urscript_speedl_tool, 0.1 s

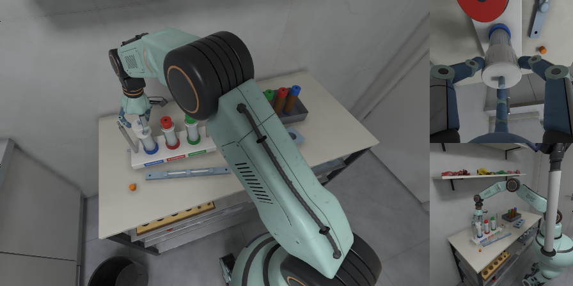R -278 545 464, -17 98 -5, -40 -12 -91, 58, tips 0 -37 146, 32 18 147, -32 19 146. Base. Head -19 55. Camera 747, 0 82 57, 100 0 0

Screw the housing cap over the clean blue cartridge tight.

speedl(in_tool([0.000, 0.000, 0.000, 0.01, 0.02, 2.02]), a=5)
rq_move(183)
set_thumb([0.000, 0.037, -0.013])
set_index([-0.052, -0.025, -0.021])
set_middle([0.049, -0.028, -0.017])
set_base([0.000, 0.000, 0.00])
set_head([0.00, 0.00])
